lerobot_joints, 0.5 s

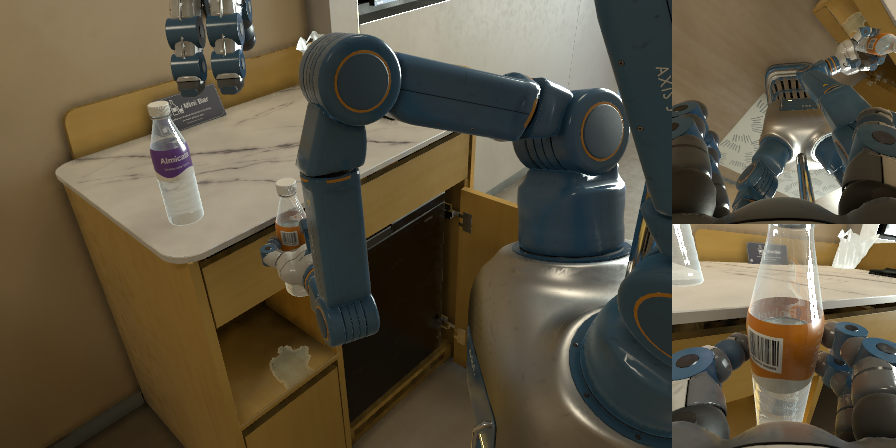R joints -26 68 -12 117 -92 97 -91, 454 -225 772, 39 -92 -1, -92 -39 0, 50, tips 0 -36 115, 15 36 117, -15 36 117. L joints -50 23 -26 63 -9 102 113, 445 56 1149, 0 0 -100, -1 -100 0, 115, tips 0 72 116, 15 -71 117, -15 -71 117. Torso joints 19. Camera 331 531 1247, 6 -86 -51, -100 -3 -8
{"right_j1.pos": -26.5, "right_j2.pos": 68.5, "right_j3.pos": -12.3, "right_j4.pos": 117.4, "right_j5.pos": -91.8, "right_j6.pos": 97.2, "right_j7.pos": -91.3, "right_grip.pos": 43, "right_thumb_x.pos": 0.0, "right_thumb_y.pos": -36.1, "right_thumb_z.pos": 115.3, "right_index_x.pos": 15.2, "right_index_y.pos": 36.0, "right_index_z.pos": 117.2, "right_middle_x.pos": -15.3, "right_middle_y.pos": 36.2, "right_middle_z.pos": 116.8, "left_j1.pos": -49.7, "left_j2.pos": 23.4, "left_j3.pos": -25.9, "left_j4.pos": 63.4, "left_j5.pos": -8.7, "left_j6.pos": 102.5, "left_j7.pos": 113.2, "left_grip.pos": 100, "left_thumb_x.pos": 0.0, "left_thumb_y.pos": 72.0, "left_thumb_z.pos": 115.6, "left_index_x.pos": 15.2, "left_index_y.pos": -70.6, "left_index_z.pos": 117.3, "left_middle_x.pos": -15.2, "left_middle_y.pos": -70.6, "left_middle_z.pos": 117.3, "t1.pos": 18.7}

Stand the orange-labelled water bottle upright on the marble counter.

{"right_j1.pos": -32.7, "right_j2.pos": 47.9, "right_j3.pos": -13.7, "right_j4.pos": 124.6, "right_j5.pos": -90.0, "right_j6.pos": 99.4, "right_j7.pos": -105.0, "right_grip.pos": 30, "right_thumb_x.pos": 0.0, "right_thumb_y.pos": -25.1, "right_thumb_z.pos": 112.4, "right_index_x.pos": 16.3, "right_index_y.pos": 26.5, "right_index_z.pos": 114.5, "right_middle_x.pos": -14.2, "right_middle_y.pos": 27.2, "right_middle_z.pos": 114.2, "left_j1.pos": -49.8, "left_j2.pos": 23.4, "left_j3.pos": -25.9, "left_j4.pos": 63.4, "left_j5.pos": -8.7, "left_j6.pos": 102.5, "left_j7.pos": 113.2, "left_grip.pos": 100, "left_thumb_x.pos": 0.0, "left_thumb_y.pos": 72.0, "left_thumb_z.pos": 115.6, "left_index_x.pos": 15.2, "left_index_y.pos": -70.6, "left_index_z.pos": 117.3, "left_middle_x.pos": -15.2, "left_middle_y.pos": -70.6, "left_middle_z.pos": 117.3, "t1.pos": 18.5}
